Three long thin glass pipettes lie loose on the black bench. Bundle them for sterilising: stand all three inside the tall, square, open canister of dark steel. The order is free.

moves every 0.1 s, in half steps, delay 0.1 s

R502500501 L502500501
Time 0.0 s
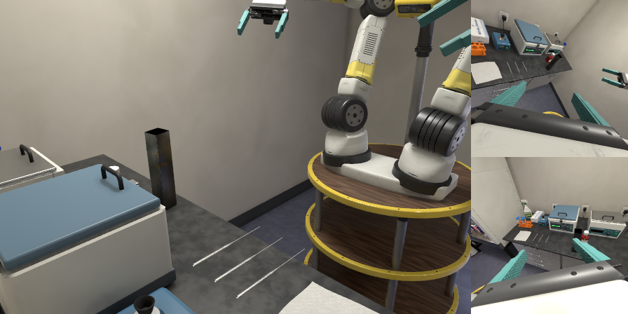C522 R515520551469553421405491531110e622502599 L601518453420555522497459591110e683499519

R500500500
R496502495502498504500
R488504482504496508500
R480510469507496512500e487490487
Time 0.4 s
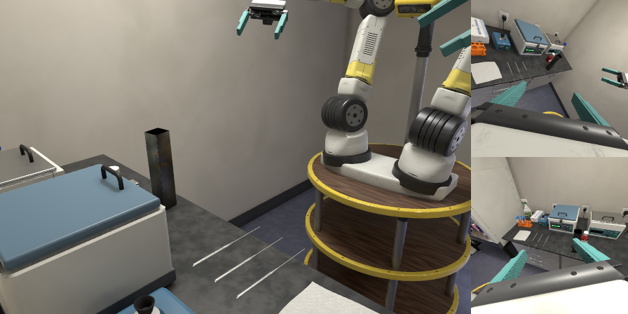C522 R514521548469553421405488529110e621501598 L601518453420555522497459591110e682499519

R470516458509494516500e483488479 L501498503
R462524445513490521500e474486478
R456532437515488527500e469484474
R453540427519486529500e466482472
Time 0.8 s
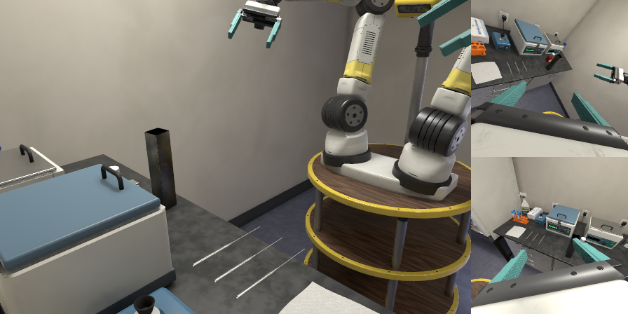C522 R505526536466555424407471520110e615498593 L601518453420555522497459591110e683499519

R450548416519484532500e458482469
R449560410521480536500e453482466
R452572407525478538500e447484464
R457582403526476539500e442486464
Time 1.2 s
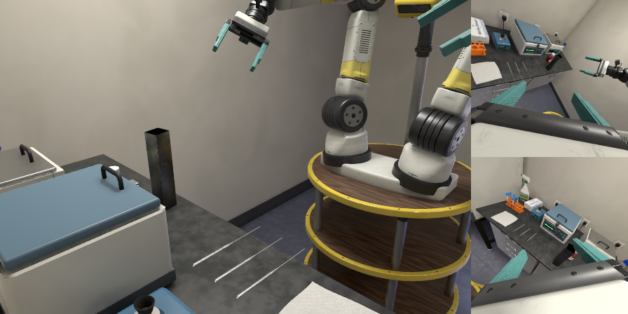C522 R494539516462559429416445499110e605494586 L601518453420555522497459591110e683499519

R462592402528474541500e438488463
R473604404533472541500e434490463
R484612410534470542500e430494465
R496616416534468542500e427498468
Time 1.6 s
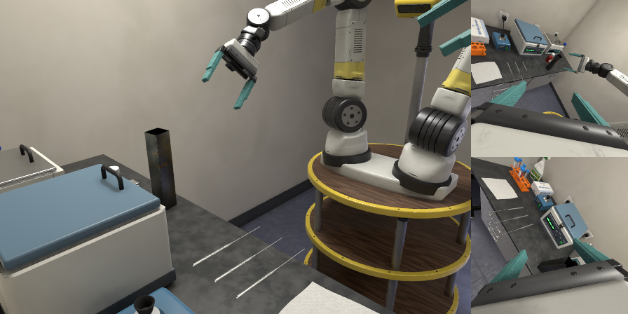C522 R487562495459563435440427467110e590492578 L601518453420555522497459591110e683499519

R511618423534464542500e424502470
R522616431536462543500
R531612439537460542500
R537606445537460542500e404520481
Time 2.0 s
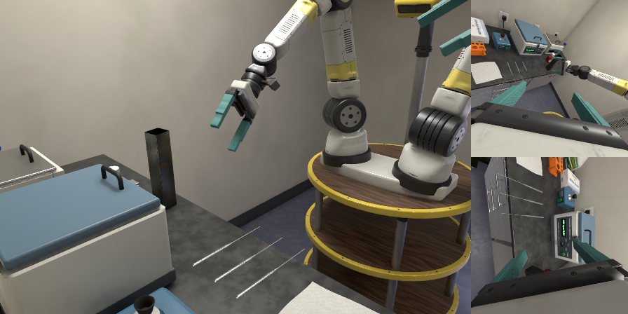C522 R490585480456566439474426438110e577493573 L601518453420555522497459591110e683499519

R536596457534460540500e398528487
R533582469531464536500e396534493
R532572474529466532500e399540492
R530562477527468528500e403546490
